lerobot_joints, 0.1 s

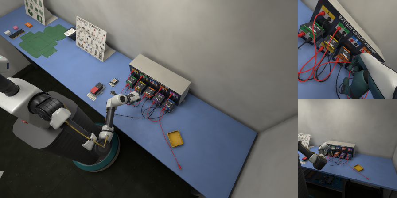R joints -19 53 122 15 -62 45, 405 -423 132, 10 -14 -99, 97 -22 13, 10, tips 17 29 106, 17 66 108, 6 43 74, -10 40 66, -21 39 59. Torso joints 442. Base. Camera -51 -811 1207, 42 25 -87, 47 -88 -3
{"j1.pos": -18.5, "j2.pos": 53.4, "j3.pos": 122.3, "j4.pos": 14.7, "j5.pos": -61.8, "j6.pos": 44.8, "grip.pos": 11, "thumb_x.pos": 17.1, "thumb_y.pos": 29.0, "thumb_z.pos": 106.4, "index_x.pos": 17.4, "index_y.pos": 65.7, "index_z.pos": 107.9, "middle_x.pos": 6.3, "middle_y.pos": 43.1, "middle_z.pos": 73.7, "ring_x.pos": -9.8, "ring_y.pos": 40.2, "ring_z.pos": 66.0, "little_x.pos": -21.0, "little_y.pos": 38.9, "little_z.pos": 59.4, "t1.pos": 442.1, "forward.pos": 0.0, "left.pos": 0.0, "turn_left.pos": 0.0}

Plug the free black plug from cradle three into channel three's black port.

{"j1.pos": -22.7, "j2.pos": 49.4, "j3.pos": 128.3, "j4.pos": 15.8, "j5.pos": -62.6, "j6.pos": 39.5, "grip.pos": 11, "thumb_x.pos": 17.1, "thumb_y.pos": 28.9, "thumb_z.pos": 106.4, "index_x.pos": 17.0, "index_y.pos": 66.1, "index_z.pos": 108.0, "middle_x.pos": 6.3, "middle_y.pos": 43.3, "middle_z.pos": 73.6, "ring_x.pos": -9.8, "ring_y.pos": 40.2, "ring_z.pos": 66.1, "little_x.pos": -21.0, "little_y.pos": 39.1, "little_z.pos": 58.6, "t1.pos": 442.1, "forward.pos": -0.1, "left.pos": 0.0, "turn_left.pos": 0.0}
